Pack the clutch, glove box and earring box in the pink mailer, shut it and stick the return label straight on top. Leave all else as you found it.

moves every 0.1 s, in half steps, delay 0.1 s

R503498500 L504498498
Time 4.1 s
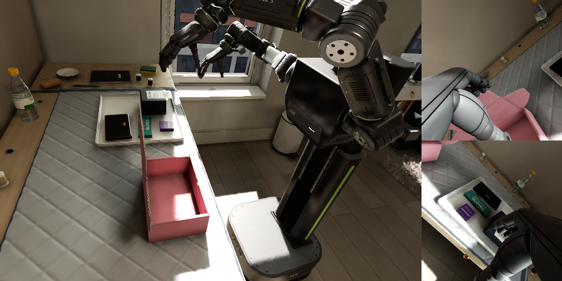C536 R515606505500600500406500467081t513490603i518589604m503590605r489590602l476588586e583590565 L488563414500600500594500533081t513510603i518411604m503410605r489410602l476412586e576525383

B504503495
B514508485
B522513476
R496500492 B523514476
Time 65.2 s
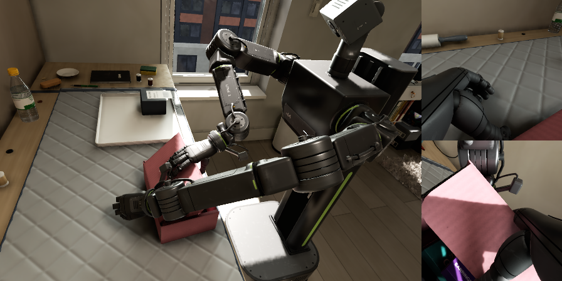C536 R499627374464592486423462449081t513489602i518592601m503593603r489590602l476588585e519562459 L465642361490576565597492525053t513491604i517426605m503426605r490425602l477423591e558572336

R510528510511500474500t499503501m500499501r500499500l500500501 Lt504514498
R511526508511500474500t499505501i500496502 Lt504515498
R522516510509500477500t498506501i500494502m500496501 Lt503511498
R526512511508500479500t498503500i500495502r501499500 Lt502509498
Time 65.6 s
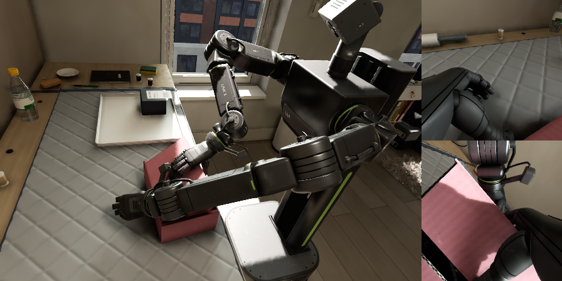C536 R502631376477597491418476447081t514489602i518596600m503595602r489592601l476588586e519563461 L465643362491576565597491524059t514498603i517426605m503426605r490425602l477423591e558572336

R520506509506500485500t499501500i500496502m500496501r500497501l500499501
R513502506r500496501 Lt499504499
Rt500501501m500497501r500501500 Lt497495502
Rr500498501 Lt497491503
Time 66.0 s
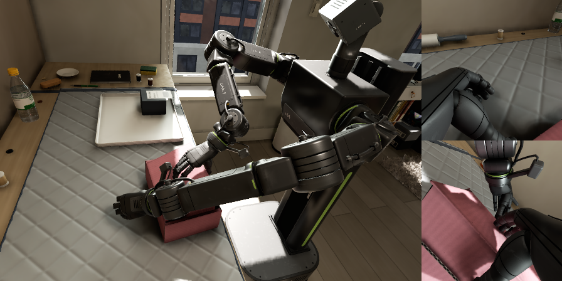C536 R505633377486599495416486447081t513492603i518594602m503593603r489589602l476587587e518563461 L466642362490576565597491525068t515506601i517426605m503426605r490425602l477423591e558572336

Lt498491503
Rt500501500r500498501 Lt499494501
hold
Rt500504501i500492503m500491502r500499500l500499501
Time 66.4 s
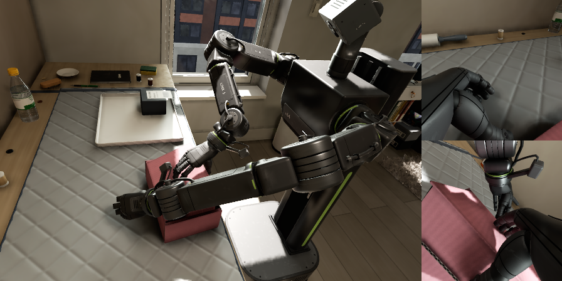C536 R505633377487599495416486447081t513493603i518594602m503594603r489590602l476586587e518563461 L466642362490576565596491525058t513496604i517426605m503426605r490425602l477423591e558571336

R505504503t500506502i500491504l500498501 L501494498
R510506510502494494500t500501501i500494502m500495501r500502499l500501499 L505484482500496500500
R514510515504492491500t500493498i500501499m501502499r500506497l500506496e496498512 L511470464500494500500
R519516515504492488500t500488495i500507496m501505497r500508496l500509494e497500508 L526458442500492500500
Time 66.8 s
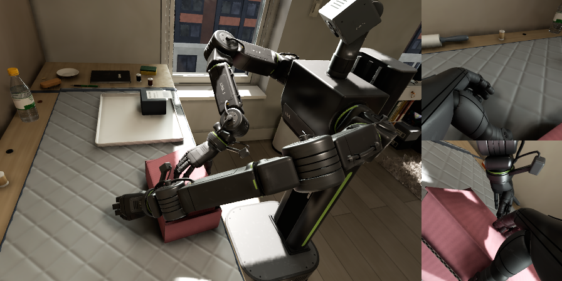C536 R505633377487599495417487446081t513495604i517591603m503591604r489589602l476585587e518563462 L466641361490576565596491525057t513496604i517426605m503426605r490425602l477423591e558571335

R520520514505496489500t500489495i500509495m500506497l500507495e498506503 L540450428
R518522510504498491500i500507495m500504498l500504497e497512500 L558444416
R513522506i501504496 L571440413496502502500
R509522504 L586440423491508509500
